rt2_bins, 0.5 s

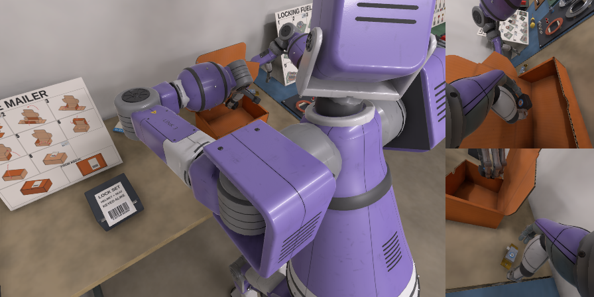R 595 -334 895, 0 0 -100, 47 88 0, 73, tips 15 3 124, 21 91 125, 4 91 125, -12 91 122. L 485 -108 947, 30 17 -94, -48 88 1, 28, tips 15 -28 123, 21 -71 125, 4 -72 125, -12 -66 122. Base. Camera -55 336 1520, 51 -39 -77, -57 -82 3

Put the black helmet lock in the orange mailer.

0 128 128 128 128 128 128 61 128 128 128 128 128 128 128 128 128 128 128 128 130 119 64 130 135 132 219 128 128 128 128 128 128 128 128 128 128 128 128 128 128 128
